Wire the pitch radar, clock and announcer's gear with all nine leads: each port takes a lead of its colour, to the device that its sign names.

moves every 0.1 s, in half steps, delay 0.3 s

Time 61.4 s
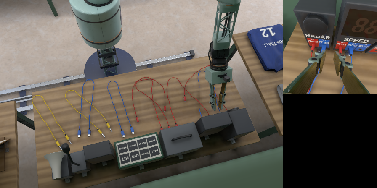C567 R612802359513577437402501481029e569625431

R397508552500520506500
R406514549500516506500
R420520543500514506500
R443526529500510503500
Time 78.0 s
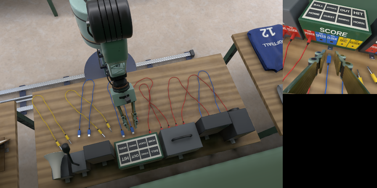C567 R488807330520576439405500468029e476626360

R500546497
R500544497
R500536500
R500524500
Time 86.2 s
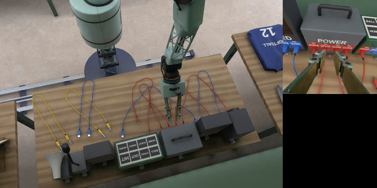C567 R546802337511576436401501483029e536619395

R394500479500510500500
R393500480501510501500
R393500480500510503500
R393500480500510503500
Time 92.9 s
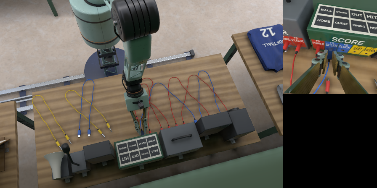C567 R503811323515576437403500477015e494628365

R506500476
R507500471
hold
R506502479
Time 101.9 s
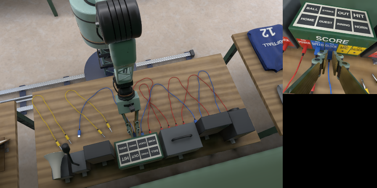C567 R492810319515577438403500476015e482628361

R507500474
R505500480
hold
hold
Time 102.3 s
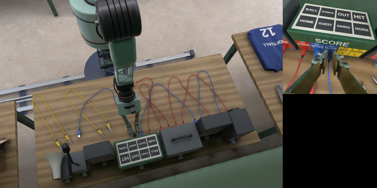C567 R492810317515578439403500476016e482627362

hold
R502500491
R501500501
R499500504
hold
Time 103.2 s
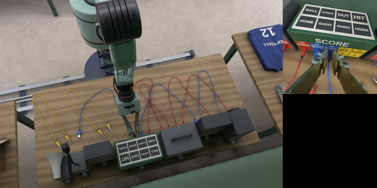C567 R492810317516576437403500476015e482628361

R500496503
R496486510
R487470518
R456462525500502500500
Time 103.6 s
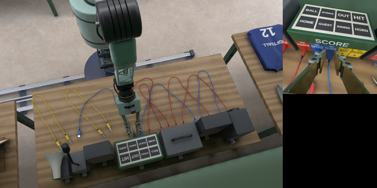C567 R492810317515577438403500476029e482628362

R423464524500504500500
R400476517500506500500
R390492507501506499500
R385500503501508499500
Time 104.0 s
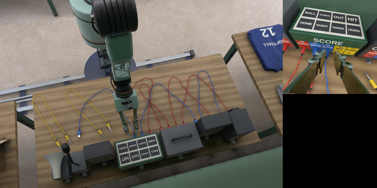C567 R487804321514576437403499477029e479623363

R383502503500510500500
R386500506499510501500
R386500506499510501500
R384500505500510500500
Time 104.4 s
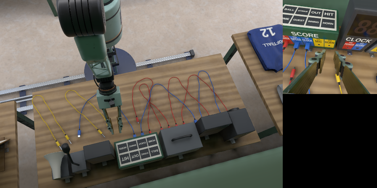C567 R463802323512577437402501482029e458620360

R385500503501510501500
R385502503501508501500
R387504505501508501500
R397512506500508500500
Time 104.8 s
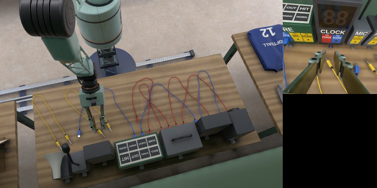C567 R440802324508576436401501488029e435621359

R415522504
R442524504
R466520504500502503500
R487510502
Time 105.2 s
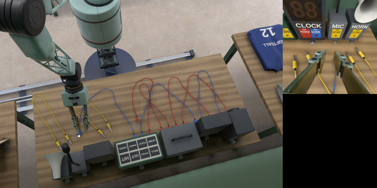C567 R417804325505577436400501493029e411621362

hold
R501502499
R501500499500502500500
R500500500
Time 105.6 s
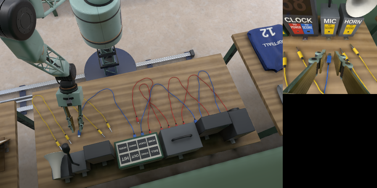C567 R411807326504576436400500494029e402626362

hold
hold
hold
R500516500
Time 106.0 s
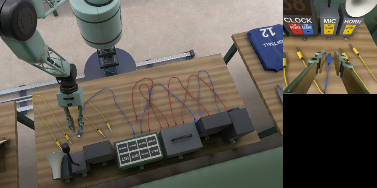C567 R411807326504576436400500494029e403626362

R500532500
R499546499
R499544499
R499536501
R500524500
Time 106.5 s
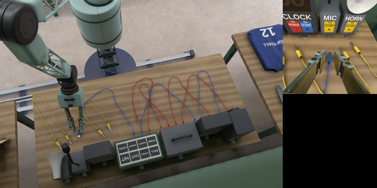C567 R411811326504577436400500494029e403629360

R500512503
R500506500
hold
R500500500500500500471
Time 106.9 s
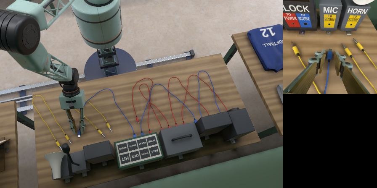C567 R411818326504576436400500495029e401638357

hold
hold
hold
hold
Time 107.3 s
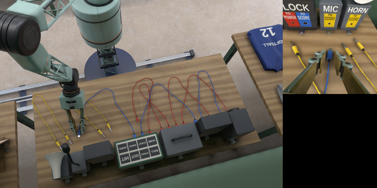C567 R411819326504576436400500495029e401638357

hold
hold
hold
R501482499
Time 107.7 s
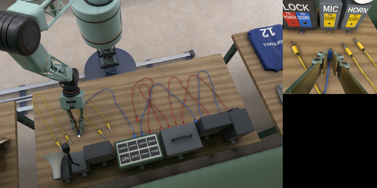C567 R411819326504576436400500495016e401638357

R504462498
R520438494501494501500
R540428486501488501500
R568448473501482499500
R589478465501480499500
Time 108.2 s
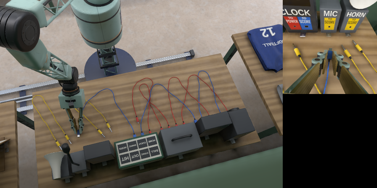C567 R411813325504576435400500494015e402635358

R589512462499482499500
R575526469499486499500
R547528478497490497500
R528526488499494499500
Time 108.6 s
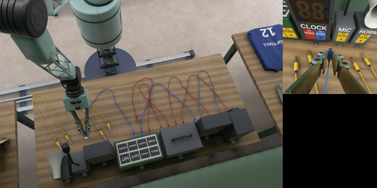C567 R426805319511577437402500482015e413622361

R511512497499496499500
hold
hold
hold
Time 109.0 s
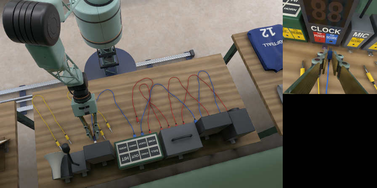C567 R436810315515577437403500477015e421627357

hold
R503500481
R507500466
R510502463
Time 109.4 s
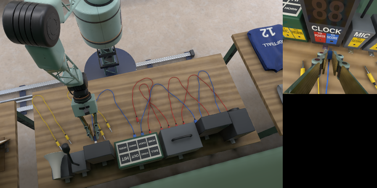C567 R436810315515576437403500476015e421628357

R507498469
R506498476
R505500483
R504500487
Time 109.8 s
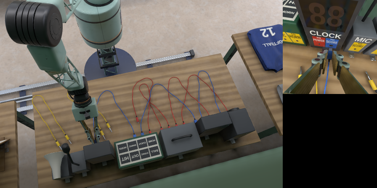C567 R437811309516577438403500476015e423628357

R504500484
R505500480
R506500479
R506500476
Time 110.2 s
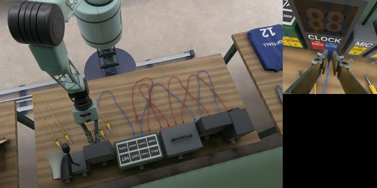C567 R438810306515577438403500476015e425627357

R506502473
R505500477
hold
hold
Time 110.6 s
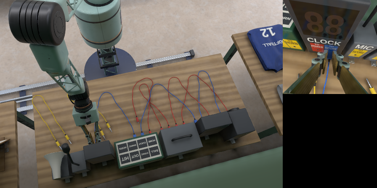C567 R438810304515578439403500476015e426627357

R505500480
R501500490
R500500500
R500500503
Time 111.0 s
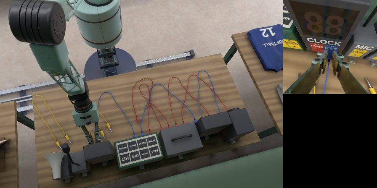C567 R438810304515578439403500476015e426627357

hold
hold
R500500500500500500513
hold
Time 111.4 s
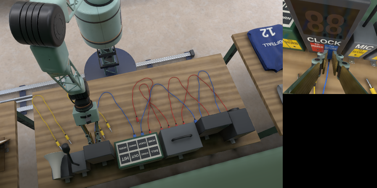C567 R438811304515576437403500476015e426628357

hold
hold
hold
hold
hold
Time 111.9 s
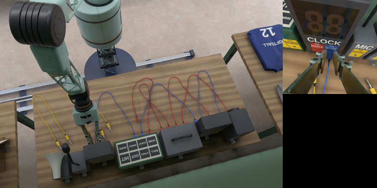C567 R438811304515577437403500476029e425628357

hold
R500492506
R499478516
R504464537500496500500
R517460562500486500500
R532468584500478500500
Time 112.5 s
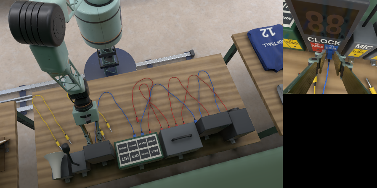C567 R438810305515576437403500476029e425627357

R545486596501472499500
R549504591501470499500
R543518580500474497500
R532524562500480497500
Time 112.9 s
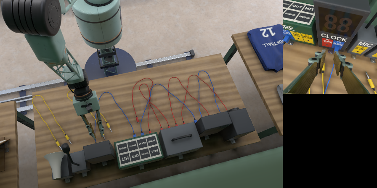C567 R443802319521577439406499466029e424620360

R519526542501488496500
R511518524503492497500
hold
hold
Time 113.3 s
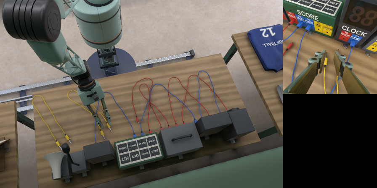C567 R451806334530576443412498452029e423624358

hold
R500516500500500500497
R500532500
R500544500500502500500
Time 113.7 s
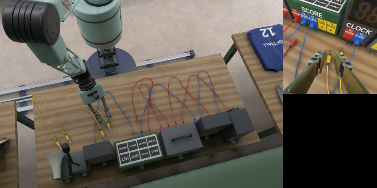C567 R451807336532577444413500450029e421627357

R501544501
R501536501
R500526500
R499512501
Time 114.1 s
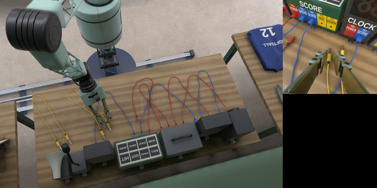C567 R451814336532577444413500451026e421633355

R500506500
R500502500
hold
R499500501500500500474
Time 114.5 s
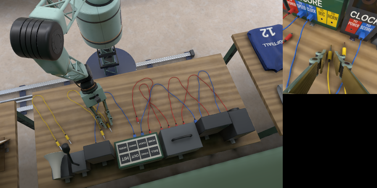C567 R452818336531577444413500451026e421640353

hold
R500500500
hold
hold
hold
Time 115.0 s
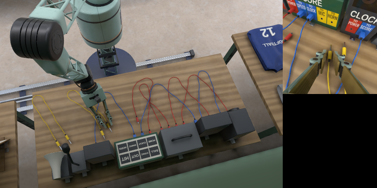C567 R451819336531577444413500451018e421640352

hold
hold
R500486500
R503468500
R510446498500504500500
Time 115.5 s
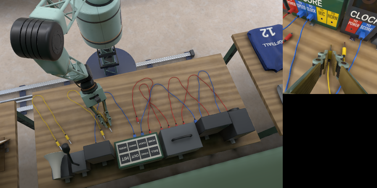C567 R452819336531577444413500451012e421640352

R522432491500510500500
R549440482500518500500
R573460474500522500500
R586488468500526503500
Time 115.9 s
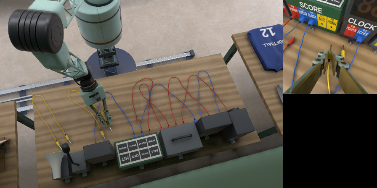C567 R453811336531576443412500453012e422634355

R586508468499526501500
R575522471499520501500
R557532476499514501500
R538528486499508501500
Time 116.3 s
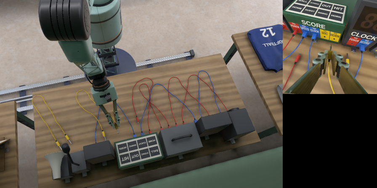C567 R467804330522577440406501467012e446623358

R521522492
R510512495499502499500
hold
R500500500500500500500
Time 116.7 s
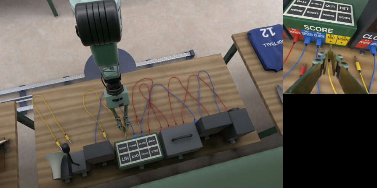C567 R478810326515577438403500476012e468628358

hold
hold
R502498486
R506498476
R506500476
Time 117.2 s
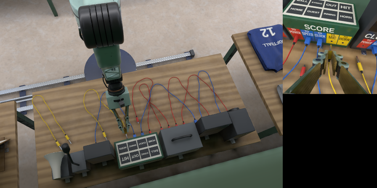C567 R479811326515577438403500476012e470630358

R503500481
R505498480
R506498479
R504500487
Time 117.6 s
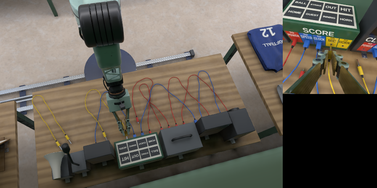C567 R480810322515577438403500476012e470629358

R501500493
hold
R501500496
R501500496
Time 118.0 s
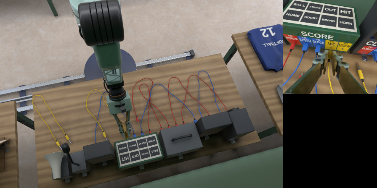C567 R480810319515577438403500476012e470628359

R504500490
R505500483
R506500476
R506500473
R509500467
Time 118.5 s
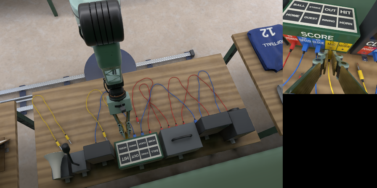C567 R480810318515577438403500476012e470628359

R509500467
R507500474
R505500480
R504500487
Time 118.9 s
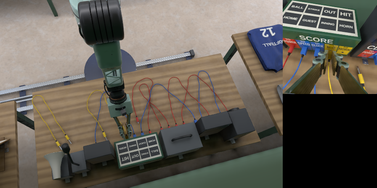C567 R481810315515578439403500476012e470627359

R501500496
hold
R501500496
hold
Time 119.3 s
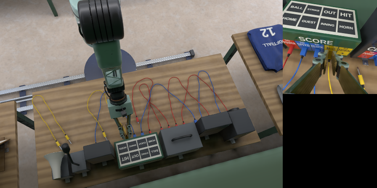C567 R481810314515578439403500476012e470626359

hold
R500500500
R499500504
hold
hold
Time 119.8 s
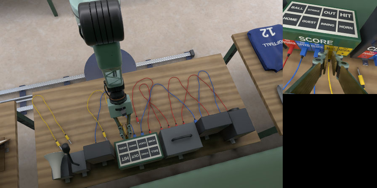C567 R481810314515577438403500476012e470627359

R500500503501500501514
R501500501
hold
R500498503
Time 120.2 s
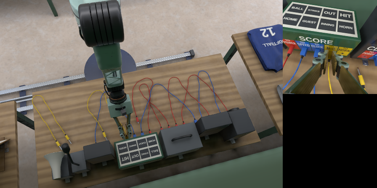C567 R481810314515576437403500476012e470628358

R495484509
R484468518
R453460525500492500500
R422464526501484499500
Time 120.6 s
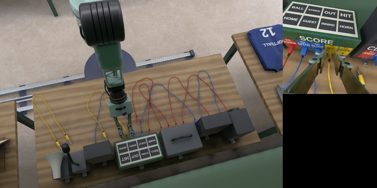C567 R481810315515577438403500476026e470628359

R403480520500480497500
R400494514500478497500
R403510508501478499500
R408518508501480499500
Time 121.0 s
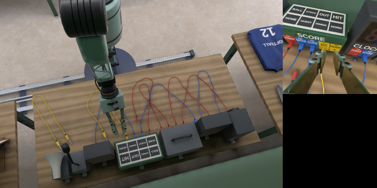C567 R470802320519577439405499470026e459621360

R430524509501484499500
R455524508
R480516504
R493506502
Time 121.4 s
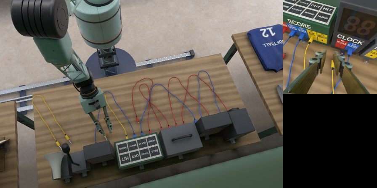C567 R451804322528577442410500457026e429622359

hold
hold
R501516499
R501532499500498500500
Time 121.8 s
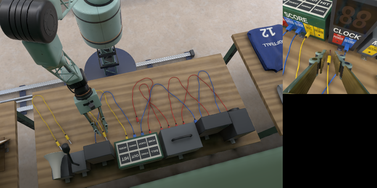C567 R447807322530576443411500455026e420625358

R501544499
R500544500
R500536500
R499526501
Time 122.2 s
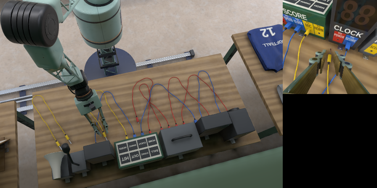C567 R447812322530577443411500454026e420628357

R499512501
R500506500
hold
R500500500500500500474
